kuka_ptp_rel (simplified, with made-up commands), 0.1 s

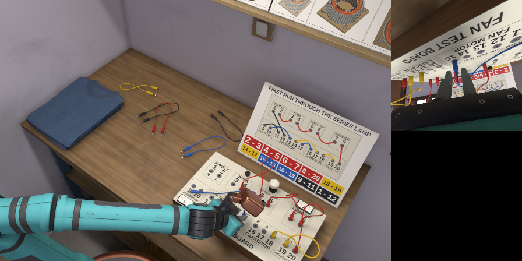R joints 80 -25 131 40 38 -56, 229 -444 97, 50 -54 -68, 74 67 0, 21. Camera -350 -359 1153, 66 6 -75, 9 -100 -1

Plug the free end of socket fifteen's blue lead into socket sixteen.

PTP_REL {A1 -1.65, A2 0.11, A3 -2.48, A4 -6.47, A5 3.26, A6 8.06}
